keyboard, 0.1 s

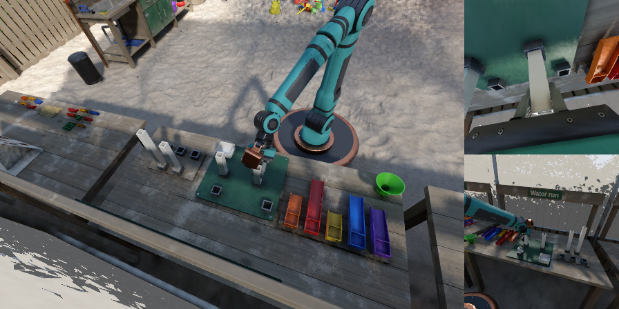R 25 782 461, -22 79 -58, 93 0 -36, 30. Camera 893, -9 81 59, 99 11 0

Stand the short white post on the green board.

> f2 x11
